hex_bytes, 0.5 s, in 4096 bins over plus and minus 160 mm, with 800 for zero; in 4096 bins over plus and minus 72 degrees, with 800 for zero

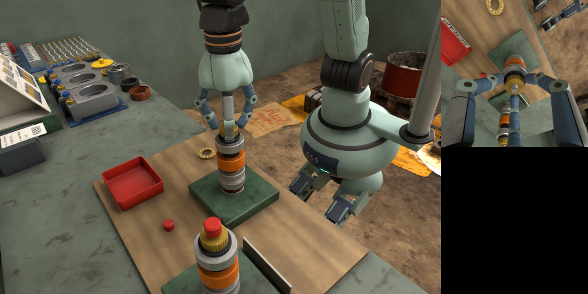R -7 301 470, -1 100 0, 89 0 -46, 43, tips 0 -30 147, 24 15 146, -26 15 146. Base. Camera 1365, -4 60 80, 100 7 0

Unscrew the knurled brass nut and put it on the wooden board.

7FE8047FE8067FDE71B278008128007E67EF8008137F97FF800800800
